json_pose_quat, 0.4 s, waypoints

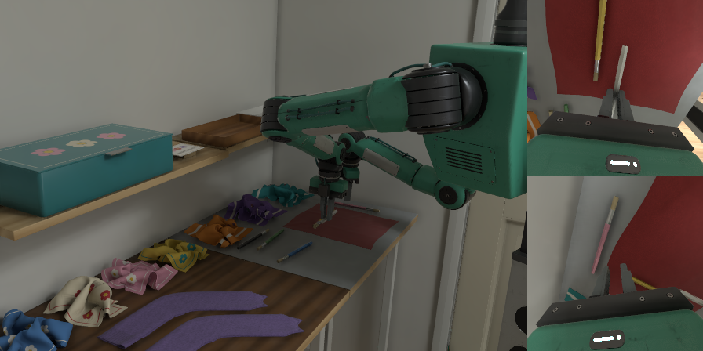R 663 -222 59, 12 -11 -99, -81 57 -16, 21. L 579 -33 54, 0 1 -100, -94 -33 0, 10. Base. Camera -526 1200 689, 72 -63 -30, -65 -76 3
{"right": {"position": [0.663, -0.222, 0.059], "rotation": [0.029, -0.457, 0.886, -0.075], "gripper": 0.021}, "left": {"position": [0.579, -0.033, 0.054], "rotation": [0.004, -0.816, 0.578, 0.002], "gripper": 0.010}, "base": [0.000, 0.000, 0.000]}

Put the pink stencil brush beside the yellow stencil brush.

{"right": {"position": [0.663, -0.254, 0.053], "rotation": [0.017, -0.282, 0.955, -0.088]}, "left": {"position": [0.606, -0.076, 0.046], "rotation": [0.003, -0.816, 0.578, 0.001], "gripper": 0.000}}
